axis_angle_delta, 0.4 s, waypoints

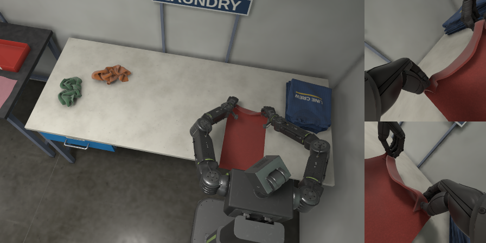R 684 -95 871, 32 13 -94, 87 35 35, 1, tips 13 39 101, 19 51 105, 4 53 107, -11 45 103, -23 46 92. L 714 100 871, 32 -13 -94, -87 36 -35, 0, tips 14 -39 101, 13 -52 106, 3 -48 106, -10 -43 103, -23 -45 92. Base. Camera -278 305 2467, 45 6 -89, 18 -98 2

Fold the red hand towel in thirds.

right position: 0.5 0.0 -0.4; rotation: -0.06 0.99 -0.13 0.3; gripper: 0.0; thumb: 0.3 1.9 -1.0; index: -0.2 -1.6 -0.7; middle: 0.0 -1.1 -0.5; ring: 0.0 -0.1 0.0
left position: 0.4 0.0 -0.4; rotation: 0.01 0.99 0.17 0.3; thumb: 0.2 -1.9 -1.0; index: 0.3 2.0 -0.8; middle: 0.1 0.8 -0.4; ring: 0.0 -0.1 0.0; little: 0.0 -0.1 0.0
